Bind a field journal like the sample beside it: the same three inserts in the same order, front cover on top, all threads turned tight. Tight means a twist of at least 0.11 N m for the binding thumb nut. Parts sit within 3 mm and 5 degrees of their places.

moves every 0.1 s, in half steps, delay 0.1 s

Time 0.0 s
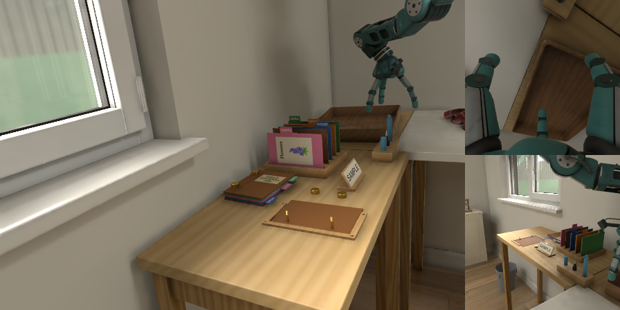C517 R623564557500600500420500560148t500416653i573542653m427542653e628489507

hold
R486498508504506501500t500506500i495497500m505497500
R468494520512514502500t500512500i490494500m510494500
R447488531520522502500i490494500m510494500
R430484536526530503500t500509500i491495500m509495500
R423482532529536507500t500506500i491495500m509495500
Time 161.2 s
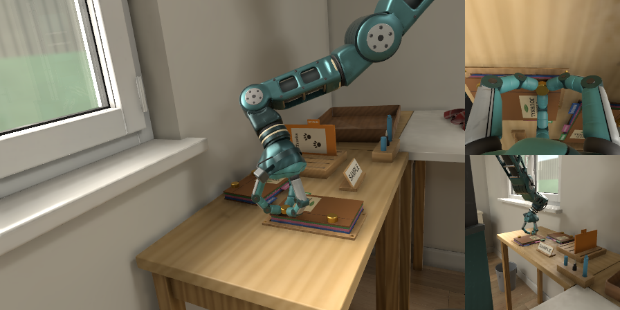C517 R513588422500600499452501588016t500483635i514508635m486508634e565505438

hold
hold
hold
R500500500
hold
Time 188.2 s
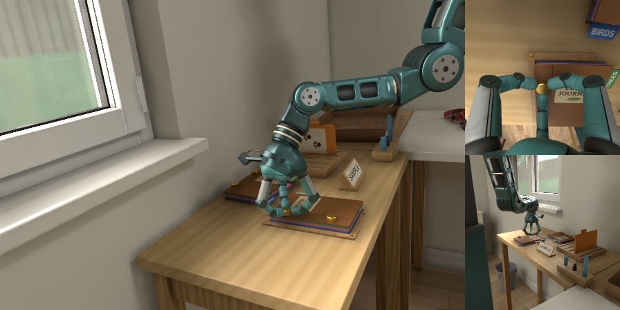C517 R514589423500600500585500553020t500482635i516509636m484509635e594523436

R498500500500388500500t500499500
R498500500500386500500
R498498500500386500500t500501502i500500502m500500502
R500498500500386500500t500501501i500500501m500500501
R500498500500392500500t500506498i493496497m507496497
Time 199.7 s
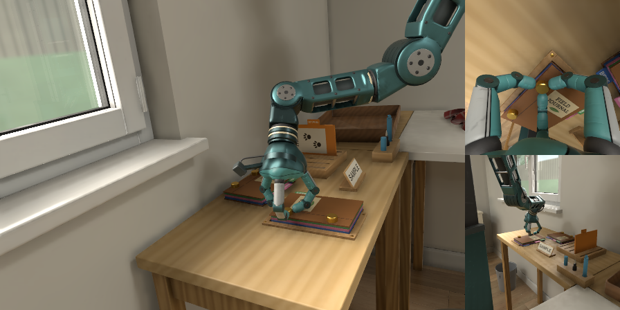C517 R514589423500600500526500597024t500479635i517510635m482510636e583518439

R498498500498392500500
R500498500498460500500t500504500i496498500m504498500
R500500500500550500500t500502498i496498497m505497497
R502500500500602500500t500506495i492495493m510494492
R502500500500614500500t500508494i490494492m512493490
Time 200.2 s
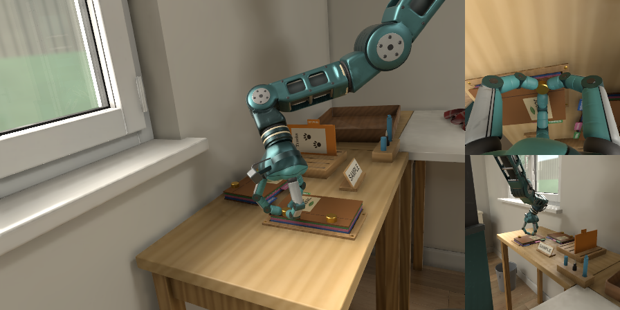C517 R513589423500600500478500598018t500483637i515509636m484509637e573511439

R502500500500616500500t500507495
R500498498500616500500t500505497i492496495m509495494
R500498498500610502500t500502499i497498498m504498498
R500498498500604502500t500499500i500500501m500500501
R498498498499558504500i501501500m499501500
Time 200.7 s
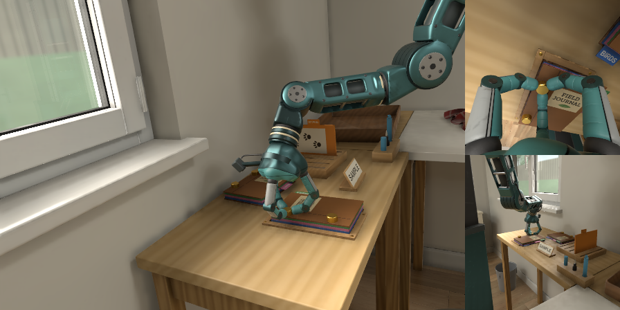C517 R514589423501600500572499569017t500483635i514508635m485508636e591522437

R498498498500480502500t500498500i502501500m498501500
R500500500500422500500t500498500i502501499m498501499
R498500502500396502500t500497500i502501499m498501500
R498500502500388502500m498501500
R498498500500386502500m498501500
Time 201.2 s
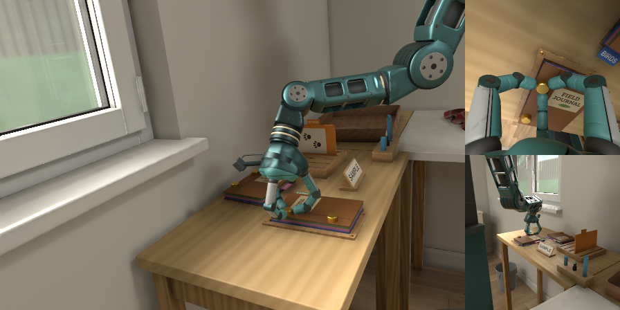C517 R514589423500600500556500583023t500480636i517510636m483510636e589521438

R498498500500386500500t500504501i497499501m503498500
R498500500500388500500t500505501
R498498500500400500500i497498501m504498500
R500498500500442500500t500499500i496498500m501500500
R500498500i496498500
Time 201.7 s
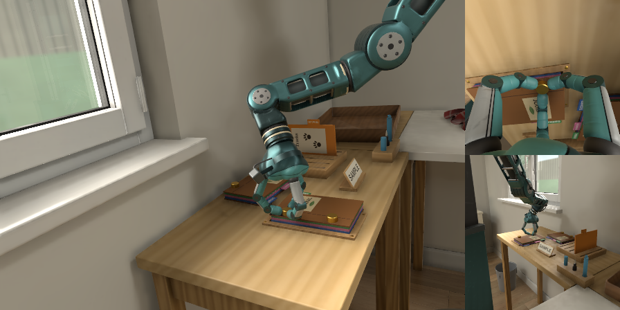C517 R514589423499600500459500591019t500482637i516509636m484509637e569508438

R502500500500498498500t500504497i496497497m506497496
Rt500509495i490494492m511493492
hold
R500500500500506500500t500508495i489493491m512493492
R498500500500542500500
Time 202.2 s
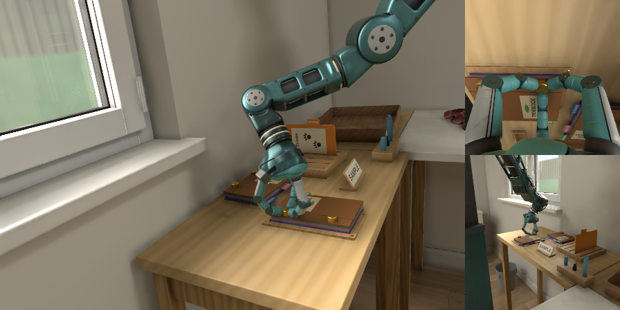C517 R514589423500600500452500588016t500484636i514508636m485509636e566506438

R500500502500586500500
R500500502500608502500t500508495i488493491m512493491
R502500500500612500500t500510494i487492490m514492490
R500500498500614500500t500511493i485492488m516491488
R500500498500614500500t500511492i484491487
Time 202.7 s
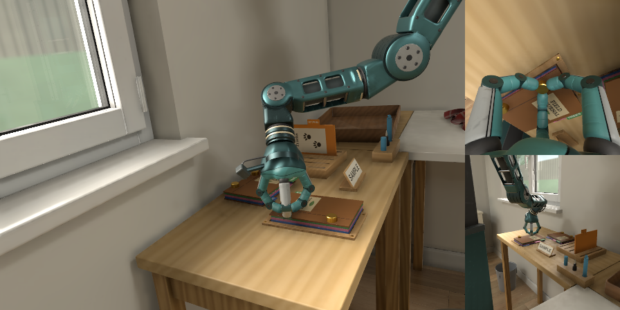C517 R514589423500600500522500598016t500484636i514508636m485509636e581517439

R500500498500608502500
R500500498502602502500
R500500498502574502500
R498498498500534502500
hold
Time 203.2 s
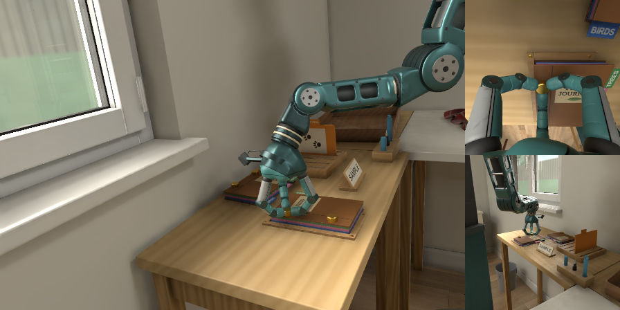C517 R514589423500600499590500543016t500484636i514508636m485509636e595523436

hold
Rt500508495i488494492m512494492
Rt500502499i496498498m504498498
Rt500499500i501500500m499500500
Rt500498500i501501500
R500500500t500498500i502501500m498501500
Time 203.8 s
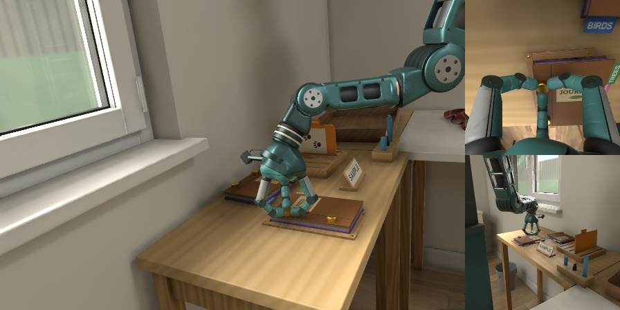C517 R513589423499600499592501540018t500483636i515509637m484509637e595524435

Rt500497499i502501499m498501499
Rt500496500i503502499m496502500
Rm497502500
hold
hold
Rt500499500
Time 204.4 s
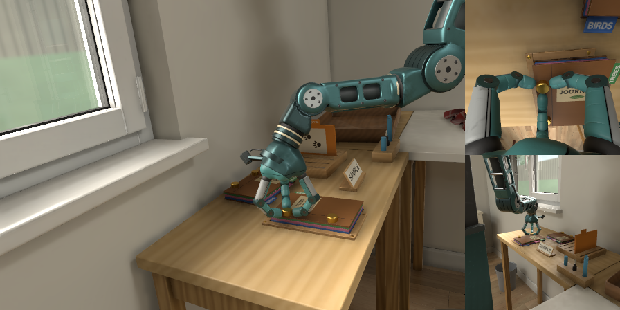C517 R513589423499600499592501540028t500477636i519511636m480511636e595524435

Rt500499501
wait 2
R500500500500462498500
R500502502502420498500
R498502502500398500500
R498500500498392502500
R498498500500388502500
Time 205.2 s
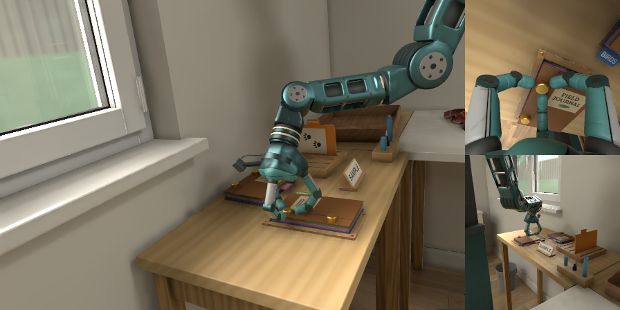C517 R514589423500600500556500583028t500477637i519511636m480511636e590521437

R498498500500388502500
R500498500498420500500
R500498500498464500500
hold
Rt500501500m501500500
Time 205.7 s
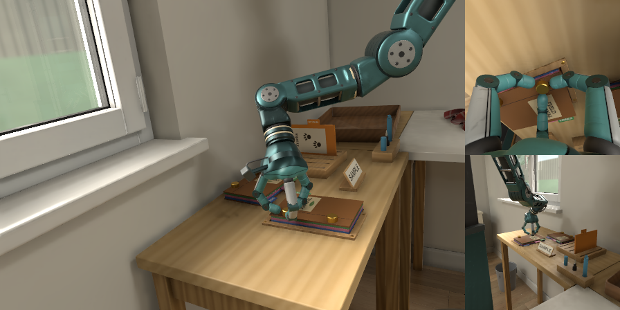C517 R514589423500600499491501600028t500477637i519511636m480511636e576514439

Rt500505500i496498501m504498500
Rt500505500
Rt500505500i496498500m504498500
Rt500504500i495497500m504498500
Rt500499500i495497500m504498500
